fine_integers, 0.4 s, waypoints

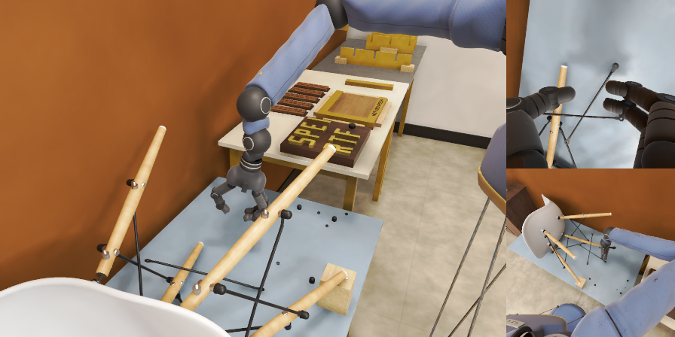R 679 -432 153, 23 -7 -97, -96 14 -23, 43, tips 0 -35 161, 15 31 160, -15 31 160. Base. Camera 686 528 889, -5 -86 -51, -100 6 0
67884,-43242,15264,-19570,22710,-2987,4310,0,-3468,16058,1517,3090,16034,-1517,3093,16038,0,0,0

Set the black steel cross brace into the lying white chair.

69420,-37643,16463,-12986,26452,-2121,4118,0,-3298,15826,1517,2959,15989,-1517,2963,15992,-1,-2,-2
